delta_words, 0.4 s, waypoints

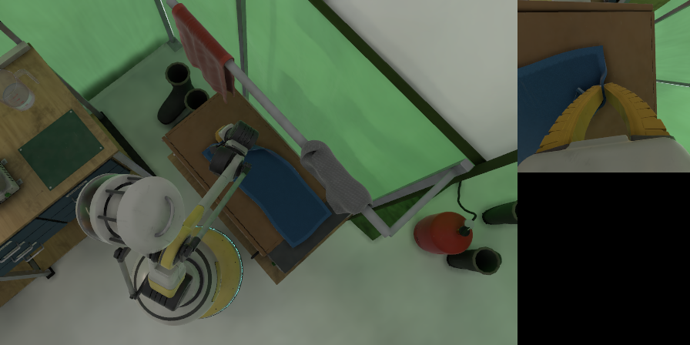R -118 1365 400, -33 92 21, -62 -37 69, 1. Camera 2287, 1 98 20, 100 -1 0

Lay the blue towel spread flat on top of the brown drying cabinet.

R left 1 down 1 near 1 tipaway 0 open 31
